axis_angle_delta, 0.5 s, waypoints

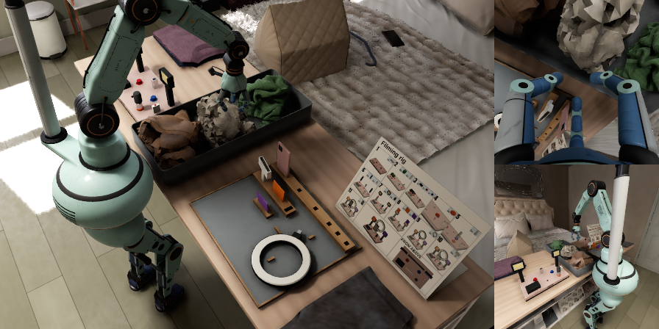R 405 -198 1010, -3 5 -100, 94 -34 -5, 48, tips 0 -32 147, 27 16 147, -27 16 146. Base. Camera -570 -1036 2098, 53 42 -74, 62 -79 -1

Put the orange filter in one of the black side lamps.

position: -7.0 -18.7 -3.7; rotation: -0.71 0.59 -0.39 1.3; gripper: 4.7; index: 0.0 0.0 0.0; middle: -0.1 0.0 -0.1
base: 0.0 0.0 0.0
